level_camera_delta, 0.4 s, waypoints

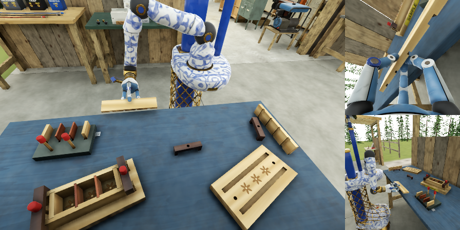R -188 512 579, 16 16 -97, -2 99 16, 8, tips 0 -17 147, 7 7 144, -5 8 144. Base. Camera 570, 3 72 69, 100 -4 0

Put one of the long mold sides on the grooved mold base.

R502483489550500508492t500516492i490491493m509489493 B500500500
